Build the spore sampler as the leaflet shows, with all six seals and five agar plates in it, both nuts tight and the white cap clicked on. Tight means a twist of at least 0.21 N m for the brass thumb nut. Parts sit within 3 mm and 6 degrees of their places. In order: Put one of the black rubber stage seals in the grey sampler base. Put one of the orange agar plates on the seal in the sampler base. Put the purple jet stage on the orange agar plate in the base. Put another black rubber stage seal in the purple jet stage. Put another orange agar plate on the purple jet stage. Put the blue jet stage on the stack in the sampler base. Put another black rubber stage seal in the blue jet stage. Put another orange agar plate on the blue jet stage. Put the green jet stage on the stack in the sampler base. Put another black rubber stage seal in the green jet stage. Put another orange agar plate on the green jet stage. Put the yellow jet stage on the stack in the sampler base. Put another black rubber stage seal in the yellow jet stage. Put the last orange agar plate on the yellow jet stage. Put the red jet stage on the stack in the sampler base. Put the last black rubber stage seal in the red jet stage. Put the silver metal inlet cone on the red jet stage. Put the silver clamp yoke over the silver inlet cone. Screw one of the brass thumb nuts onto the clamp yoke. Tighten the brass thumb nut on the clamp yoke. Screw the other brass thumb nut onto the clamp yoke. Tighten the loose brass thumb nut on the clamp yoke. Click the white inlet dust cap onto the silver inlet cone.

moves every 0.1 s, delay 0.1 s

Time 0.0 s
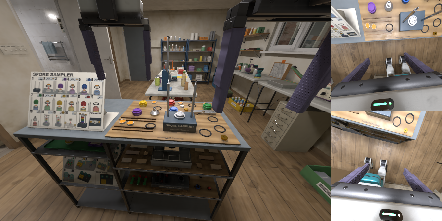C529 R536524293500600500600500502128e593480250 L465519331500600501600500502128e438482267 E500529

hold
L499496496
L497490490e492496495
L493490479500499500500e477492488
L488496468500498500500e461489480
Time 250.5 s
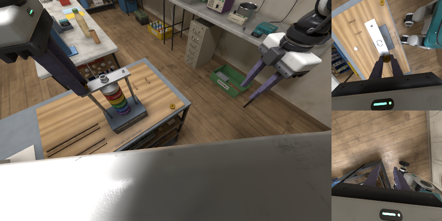C560 R575583318500600500520500402051e627520265 L439557299500600500532500405027e384482249 E494560

L499500500500557500500e493512507
L499500501500557500500
L499500501500558500500
L499500501500558500500e495512505
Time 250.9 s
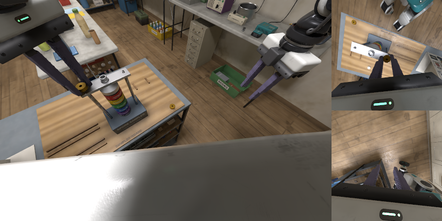C560 R575583318500600500520500402051e627520265 L439558299500600500447500415027e381488252 E494560

L499500501500557500500
L499500501500557500500
L499500501500558500500e496510505
L500500501500558500500
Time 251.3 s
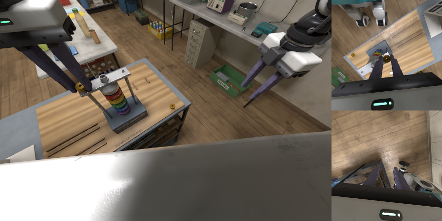C560 R575582318500600500520500402051e627520265 L439557299500600500403500476027e379493255 E494560

L500500501500558500500
L500500501500558500500e497509504
L500500501500557500500
L500500501500557500500
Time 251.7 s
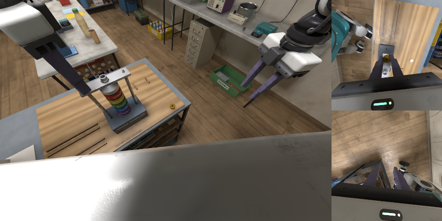C560 R575582318500600500520500402051e627520265 L439558299500600500428499569027e377497257 E494560

L500500501500558500500e498508504
L500500501500558500500
L500500501499558500500
L500500501499558500500e499508504
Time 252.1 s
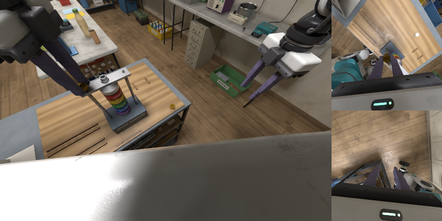C560 R575583318500600500520500402051e627520265 L439558299500600501508499600027e376502259 E494560

L500500501500558500500
L500500501500558500500
L500500501500557500500e499507504
L500500501500557500500
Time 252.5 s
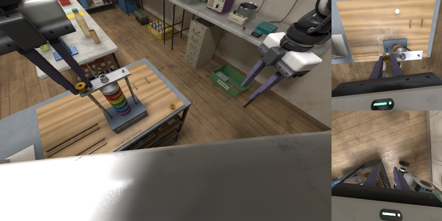C560 R575582318500600500520500402051e627520265 L439558299500600500582500557027e376506261 E494560

L500500500500558500500
L500500500500558500500e500506503
L500500500500558500500
L500500500500554500510
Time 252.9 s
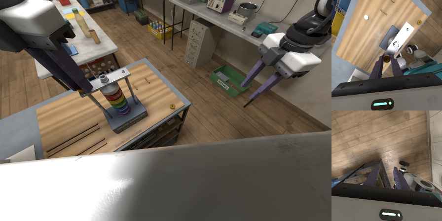C560 R575583318500600500520500402051e627520265 L439558299500600500596500472027e376509262 E494560

L499500501500533500508
L499500501500511500500
hold
L500501500500496500500
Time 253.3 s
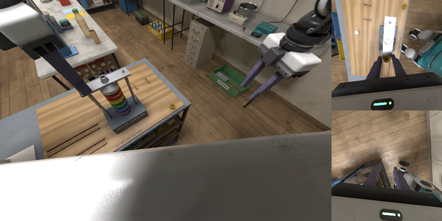C560 R575583318500600500520500402051e627520265 L439558299500600500577500436036e376512264 E494560

L501501499500475500500e500494497
L500500499500453500500
L500499500500444500500
L500500500500442500500e500490495
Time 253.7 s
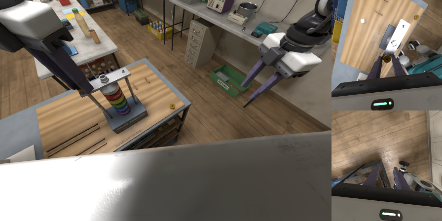C560 R575583318500600500520500402051e627520265 L439558299500600500598500479035e376510263 E494560

L500500500500442500500
L500499500500442500500
L500500500500442499500e500492495
L500500500500443500500
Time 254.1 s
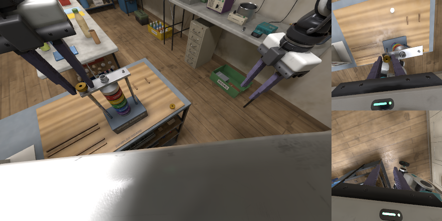C560 R575583318500600500520500402051e627520265 L439558299500600500578500563035e376506261 E494560

L500499500500443500500
L500500500501442500500e501491495
L500500500501442500500
L500500500500443500500e502490495
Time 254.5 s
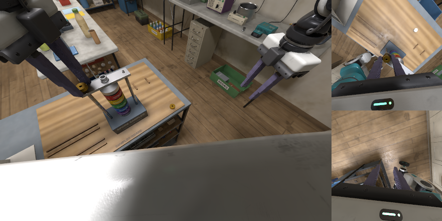C560 R575583318500600500520500402051e627520265 L439558299500600500511500599035e376502259 E494560

L500500500500442500500
L500499500500442500500
L500500500500443500500e502489494
L500500500501443500500
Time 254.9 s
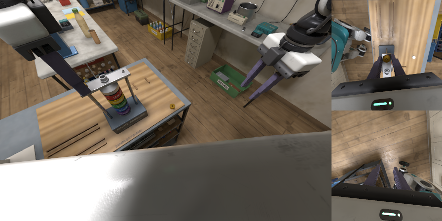C560 R575583318500600500520500402051e627520265 L439558299500600500423500563035e377498257 E494560

L500500500501442500500
L501500500500442500500e503490495
L500500500500442500500
L500499500500442500500
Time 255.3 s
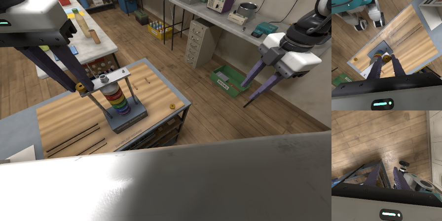C560 R575583318500600500520500402051e627520265 L439558299500600500402500480035e378494255 E494560

L500499499500443500500e505487493
L500500500500443500500
L500500500500442500500
L500500500500442500500e507487493
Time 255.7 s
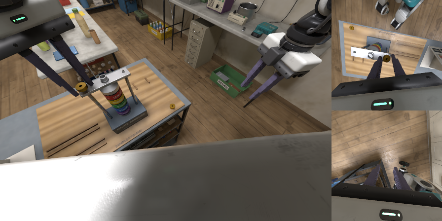C560 R575583318500600500520500402051e627520265 L439558299500600500454500411035e380488252 E494560

L500500500500443501500
L501499500500447500486
L500499500500467500500
L499500500500489500500
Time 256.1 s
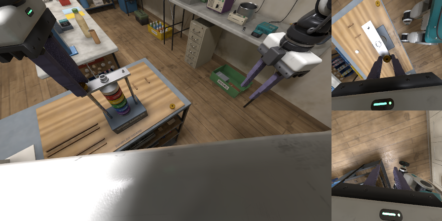C560 R575582318500600500520500402051e627520265 L439557299500600500533500405034e383483249 E494560

hold
L500501500500500500500
L500501500500500500492
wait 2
L500501500500524500500
L500501500500547500500e494510506
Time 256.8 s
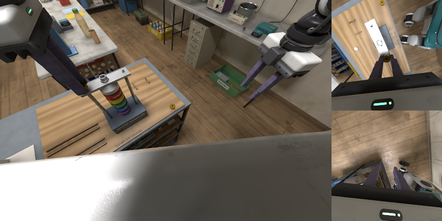C560 R575582318500600500520500402051e627520265 L439557299500600500537500407026e383482249 E494560

L500501500500555500500
L500501500500556500500
L499501500500555500500e495511506
L499501501500555500500
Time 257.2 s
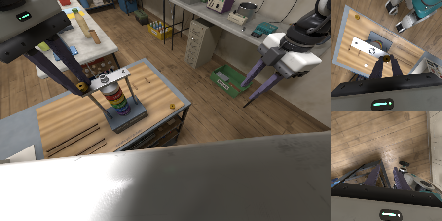C560 R575583318500600500520500402051e627520265 L439557299500600500460500408026e381488252 E494560

L500501501500555500500
L500501501500555500500
L500501501500555500500e497509505
L499501501500555500500
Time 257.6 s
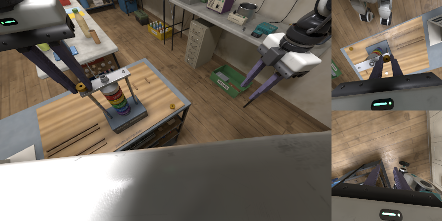C560 R575583318500600500520500402051e627520265 L439558299500600500405500469026e379493255 E494560

L500501501500555500500
L500501501500555500500e498509505
L500501501500555500500
L500501501500555500500
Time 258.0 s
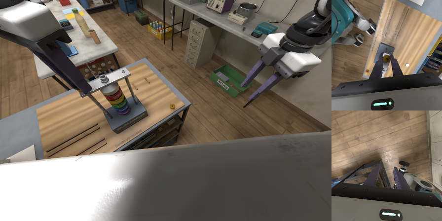C560 R575583318500600500520500402051e627521265 L439558299500600500414500551026e377497256 E494560

L500501501500555500500e498509504
L500501501500555500500
L500501501500555500500
L499501501500552500500e499507503
